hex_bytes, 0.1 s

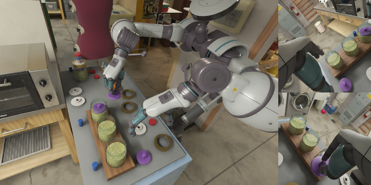R -72 472 560, 1 100 1, -58 1 -81, 4, tips 22 39 153, 25 72 154, 9 56 79. L 93 417 318, 0 100 0, 96 0 27, 119, tips 22 14 152, 30 -130 154, 6 -130 154. Camera 673, 7 64 76, 99 -11 0

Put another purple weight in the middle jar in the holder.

89F90A7F98038077F1FFF800800800800800800800800800800800800800800800000800800800800800800800800800
